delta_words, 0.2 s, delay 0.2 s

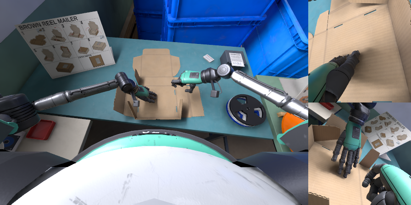R 138 525 336, -21 98 5, -93 -21 29, 30, tips 16 16 107, 16 78 108, 6 44 74, -10 40 66, -22 39 60. L -82 608 297, -27 96 -12, -85 -29 -44, 30, tips 55 -104 74, 26 -142 99, 4 -155 99, -17 -141 102, -40 -123 85. Base. Head 0 63. Camera 627, 0 90 44, 100 0 0

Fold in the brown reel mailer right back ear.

R right 54 down 30 away 70 cw 3 tipright 2 close 1t500500500i500500500m500500500r500500500l500500500 L left 10 down 16 near 7 tipnear 4 tipleft 6 close 15t500500500i500497496m502530524r500495493 B500500500
